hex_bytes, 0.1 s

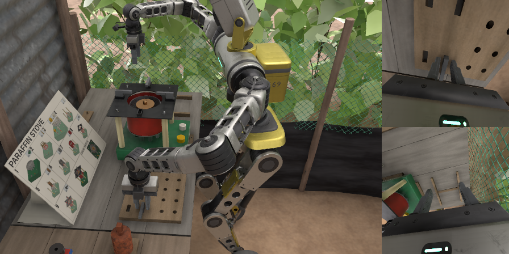R -244 711 1459, 0 100 0, 8 0 100, 64. L -159 927 783, 0 100 0, 100 0 -7, 25. Base. Camera 947, 0 60 80, 100 0 0

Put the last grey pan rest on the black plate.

8008008008008008006BE800800800800800800F1A800800800
